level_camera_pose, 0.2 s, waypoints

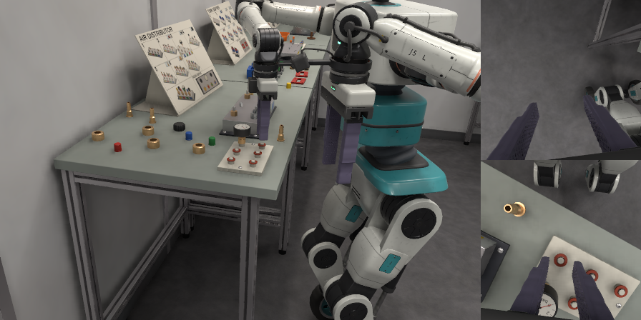R 73 469 1163, 0 100 0, 11 0 -99, 36. L 187 361 734, 0 100 0, -15 0 99, 68. Base. Camera 1390, 1 43 90, 100 -2 0
R518617541500600500511500401036 L547590433500600500485500599068 B500500500

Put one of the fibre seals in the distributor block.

R518623541499600500511500401036 L546590434500600500485500599068
